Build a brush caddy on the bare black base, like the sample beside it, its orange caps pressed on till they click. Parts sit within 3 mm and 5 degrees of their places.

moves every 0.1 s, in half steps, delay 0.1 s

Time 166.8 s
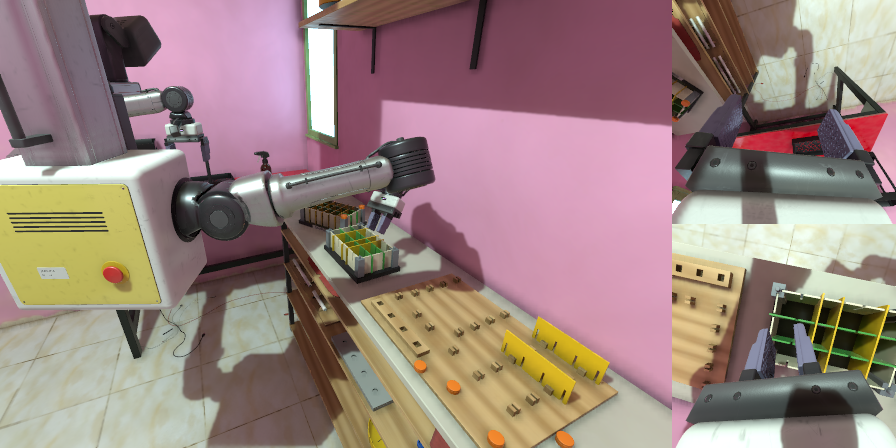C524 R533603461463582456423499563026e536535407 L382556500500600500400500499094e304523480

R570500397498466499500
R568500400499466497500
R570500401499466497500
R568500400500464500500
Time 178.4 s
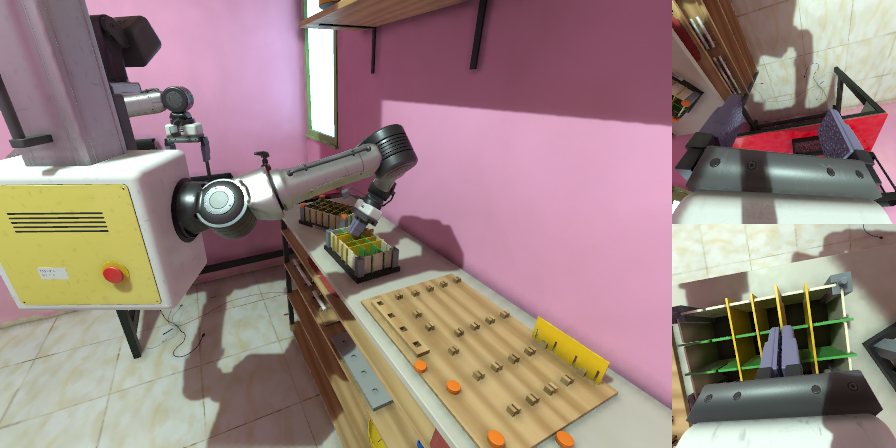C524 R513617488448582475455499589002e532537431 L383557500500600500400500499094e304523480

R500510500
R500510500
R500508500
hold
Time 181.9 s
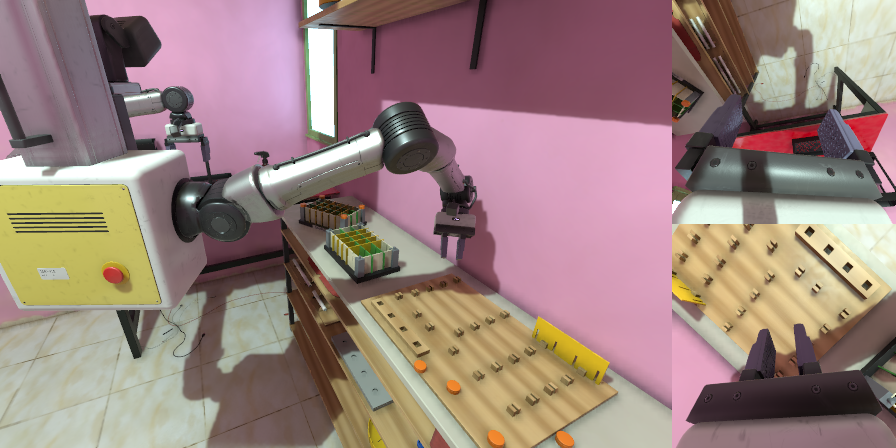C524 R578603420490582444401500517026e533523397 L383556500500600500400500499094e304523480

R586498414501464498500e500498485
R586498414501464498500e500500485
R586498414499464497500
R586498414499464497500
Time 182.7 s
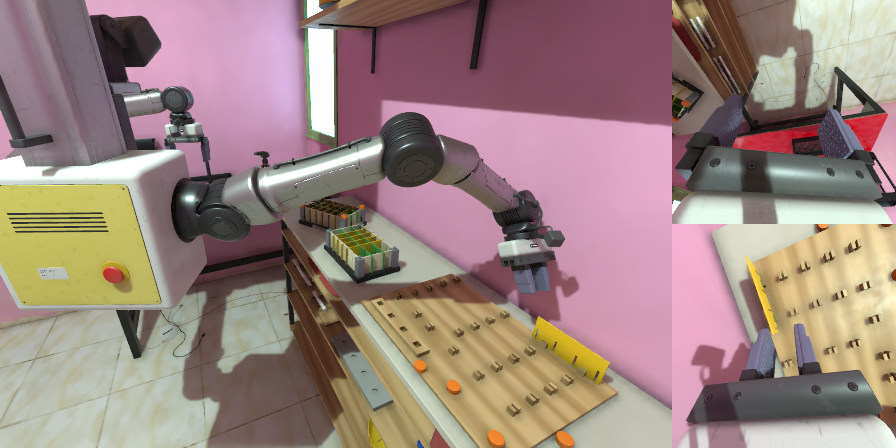C524 R612603386517582446405499469026e535530388 L383557500500600500400500499094e304523480

R545528458499480497500
R528546473
R515546491
R505530498501498498500
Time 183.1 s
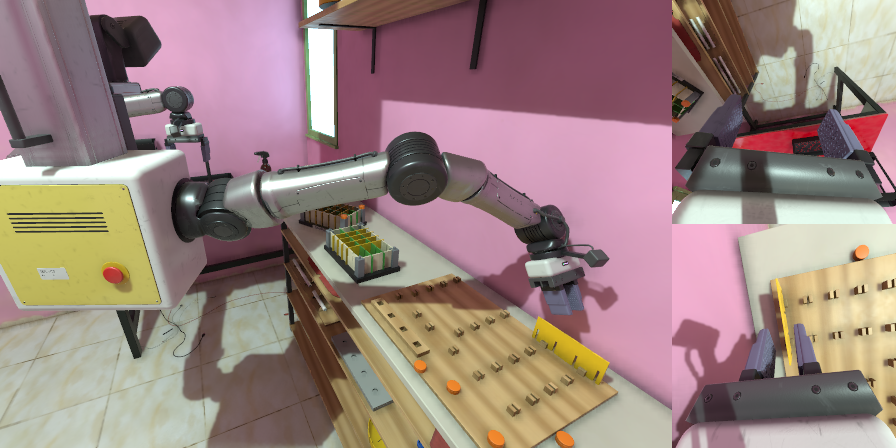C524 R620610378524582448409500458026e537538388 L383557500500600500400500499094e304523480

R502514501
R501504498
hold
hold
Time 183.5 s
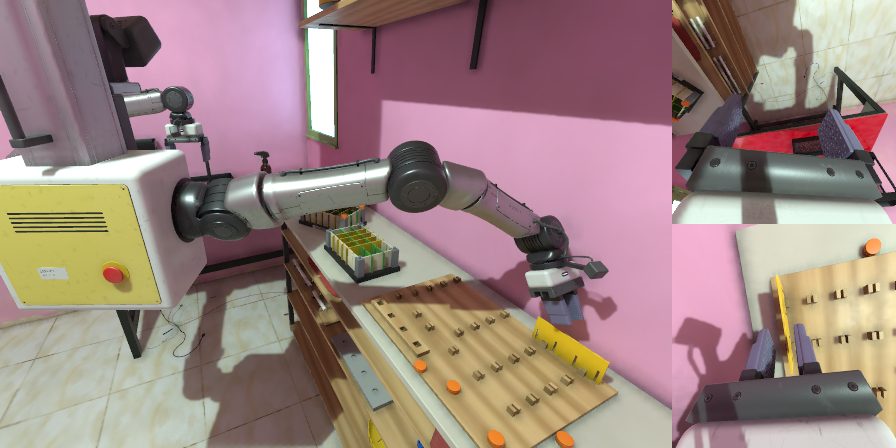C524 R621613378525582449409501458026e537538388 L383557500500600500400500499094e304523480

R505512493
R509524484497500501500
R511534478
R511534478
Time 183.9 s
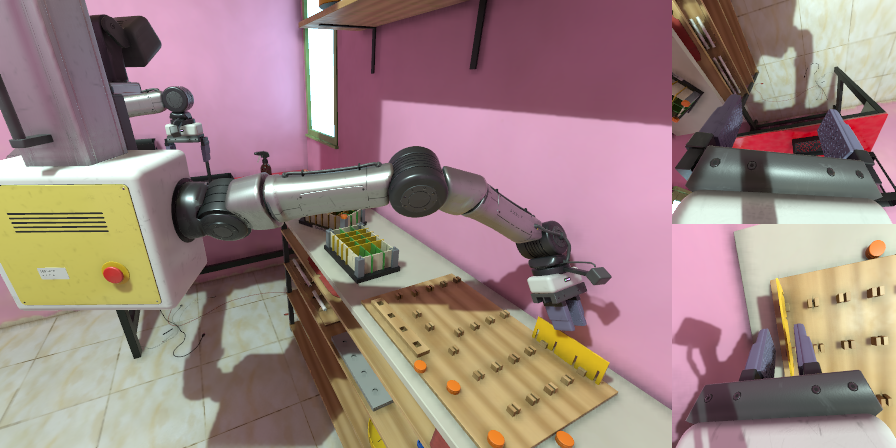C524 R622617375524582448409500458026e538543389 L383557500500600500400500499094e304523480

R509530482
R507520488
R503510493
hold
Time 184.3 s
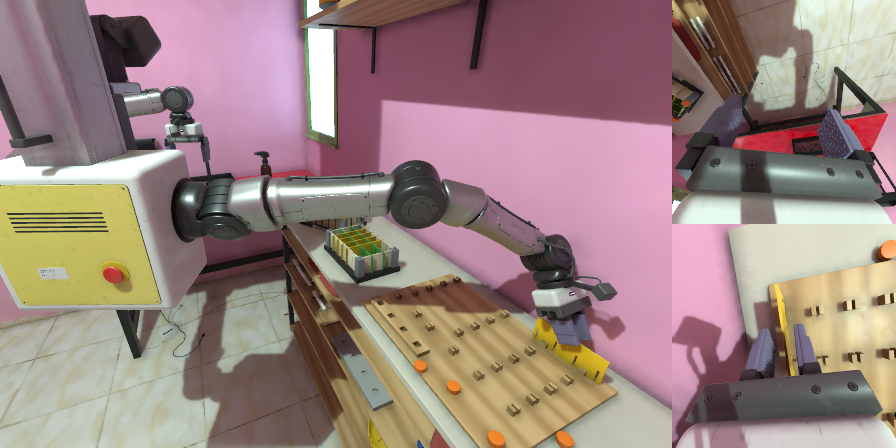C524 R623621373524582448409500458026e539548391 L383557500500600500400500499094e304523480

R500500500
R500500500500500500474
hold
hold
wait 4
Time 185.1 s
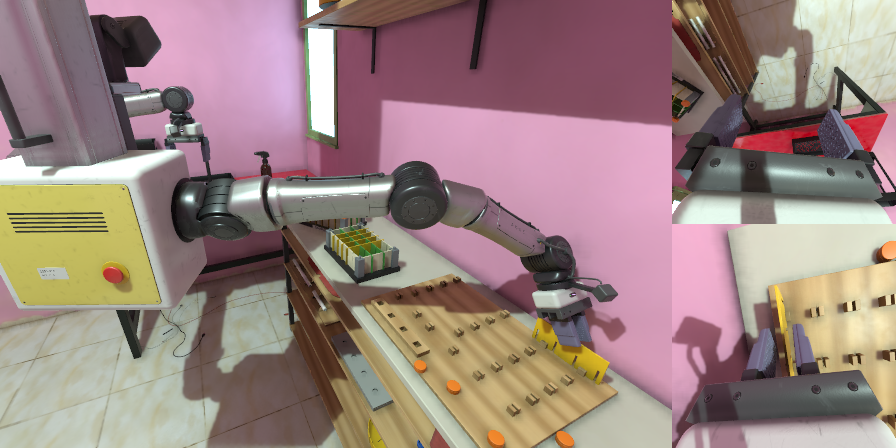C524 R623621373524582448409500458015e539548391 L383557500500600500400500499094e304523480

hold
hold
hold
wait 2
R500482500
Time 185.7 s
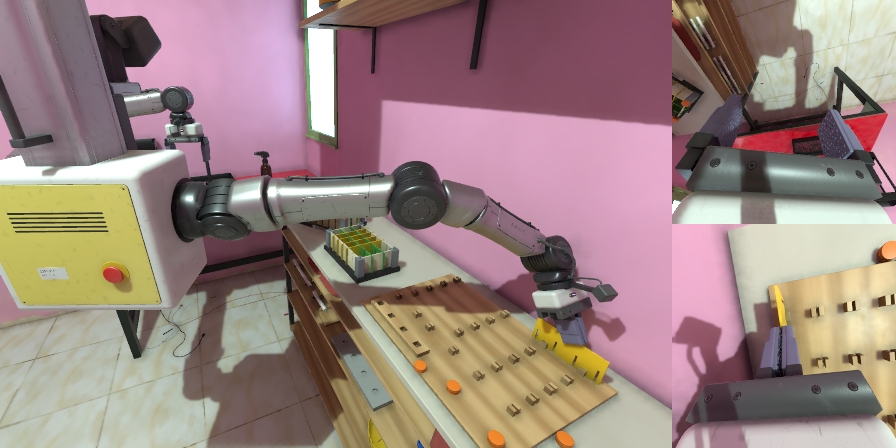C524 R623621373524582448409500458002e539548391 L383557500500600500400500499094e304523480

R500462500
R502436501
R502420501
R500406500e486442488
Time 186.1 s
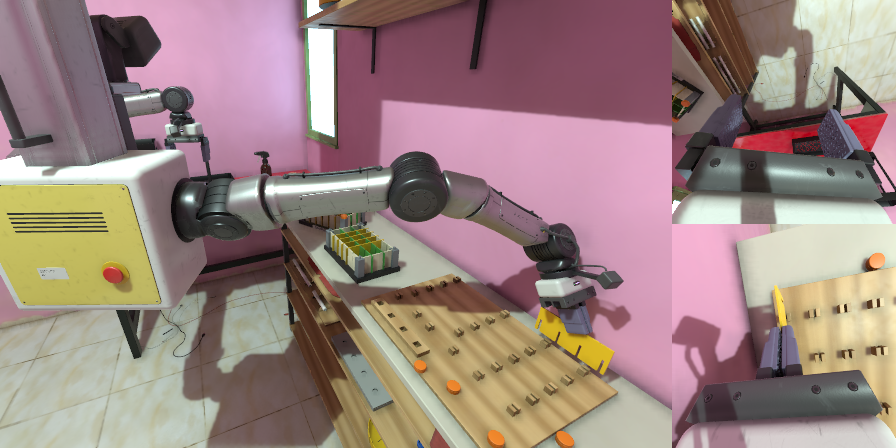C524 R623612373524582448409500458002e538543389 L383557500500600500400500499094e304523480

R495404502500502500500
R482420517500508500500
R466442531502516501500
R444472553500526500500
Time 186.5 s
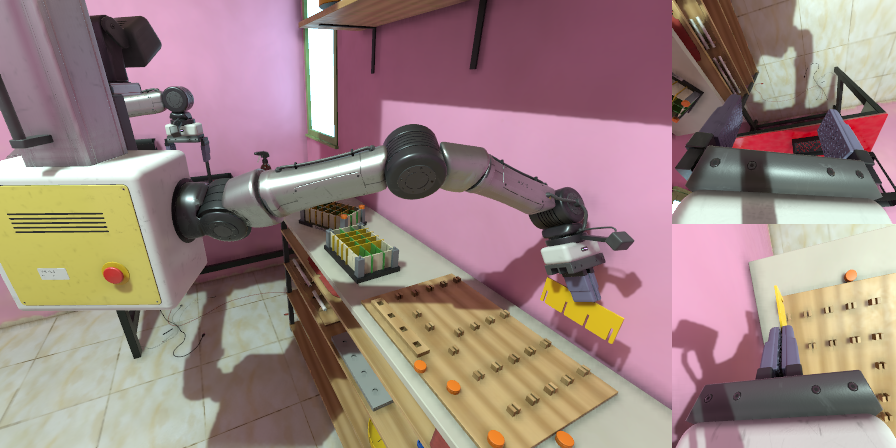C524 R621594375523582447408500461002e535531386 L383557500500600500400500499094e304523480

R426490567500534500500
R415502578500538500500
R415502578502538501500e487462527
R414502580501538503500
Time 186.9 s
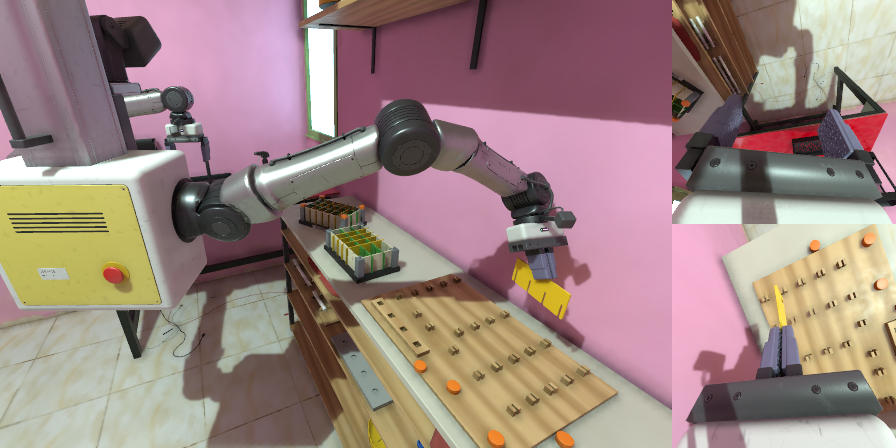C524 R604592391509582443401501486002e531519391 L382556500500600500400500499094e304523480

R414502580499540502500
R414504580500540500500
R414502580502540501500
R414500580502540501500e493484523
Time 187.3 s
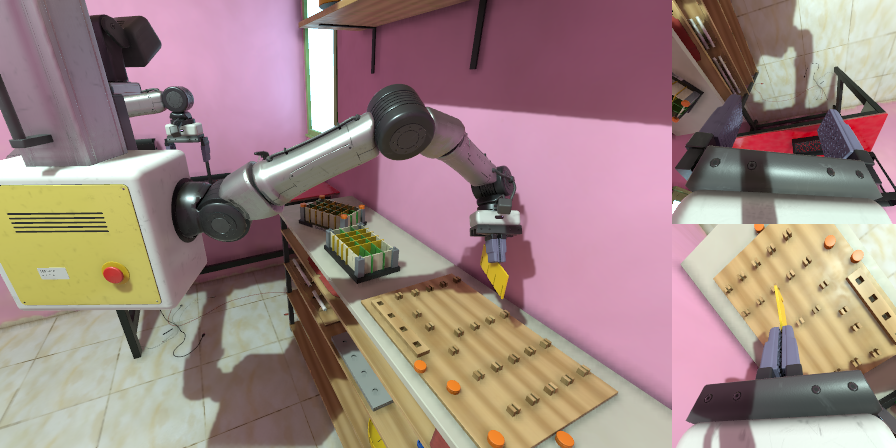C524 R586592407493582443401501513002e529515395 L382557500500600500400500499094e304523480

R414502580501540503500e494488526
R415502582499540502500
R415502582500540500500
R413502581502540501500
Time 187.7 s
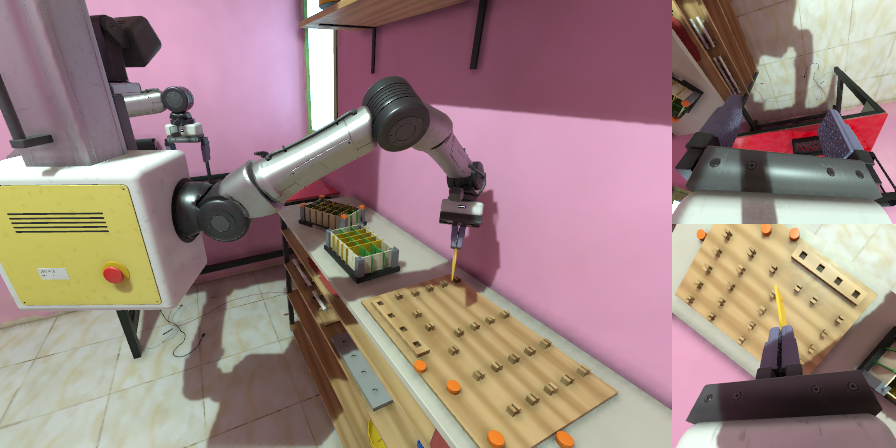C524 R569592423478582446408501539002e528512400 L383557500500600500400500499094e304523480

R413502581502540501500e495492522
R415502582502540501500
R414502584500540500500
R414502584502540501500
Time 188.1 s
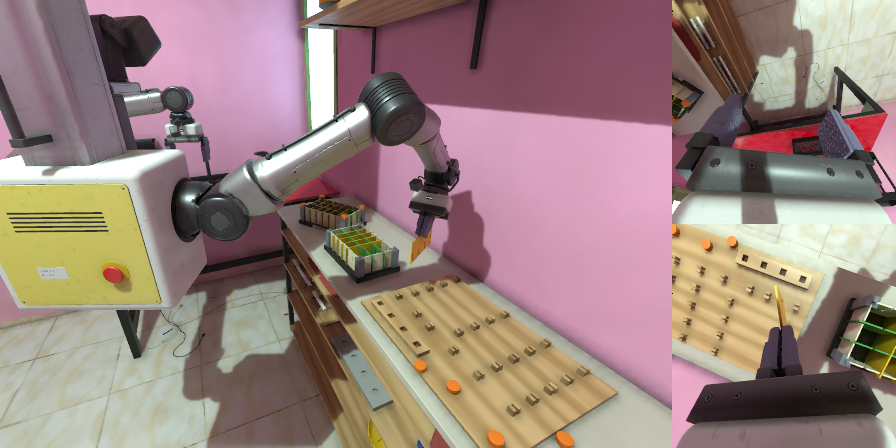C524 R552592440465582455422501562002e527511405 L383556500500600500400500499094e304523480

R415502582502540501500
R416502585502540501500e511522504
R420502582501540503500e522538494
R430504573501538503500e523542490
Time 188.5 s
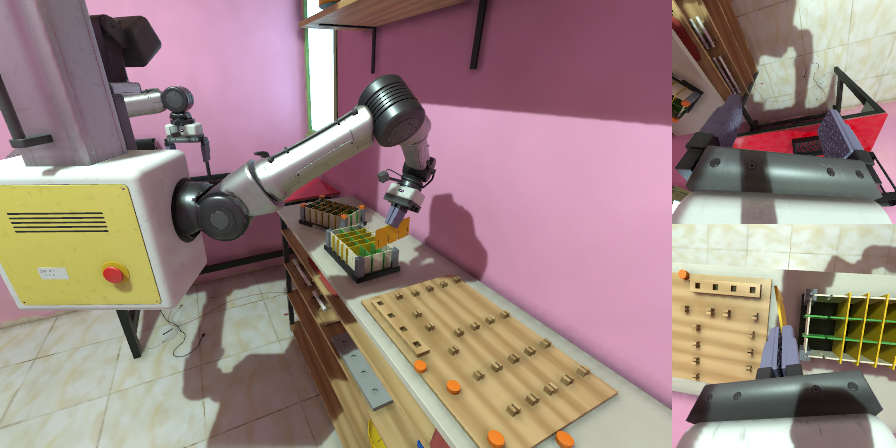C524 R536592455456582464438501579002e527512407 L383557500500600500400500499094e304523480

R443510557502534501500e521540491
R459528544502522501500e520542499
R471542529502510501500
R485544516
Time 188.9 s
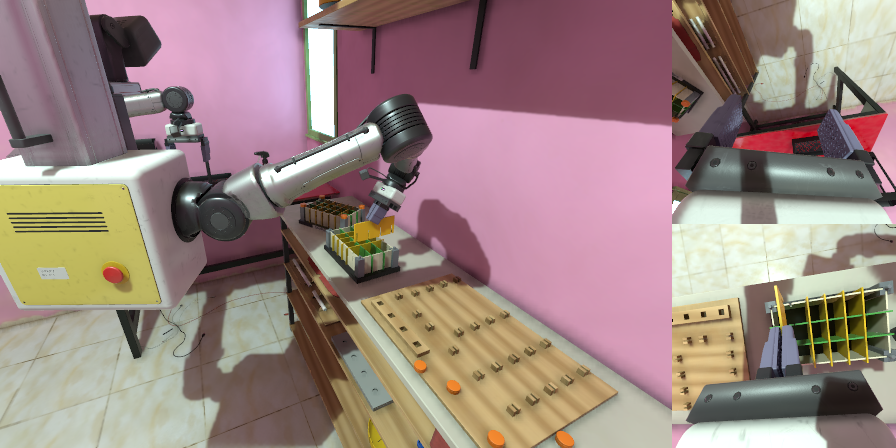C524 R526596465449582474454500589002e531520406 L383556500500600500400500499094e304523480

R496532505
R502514501
hold
R500500500
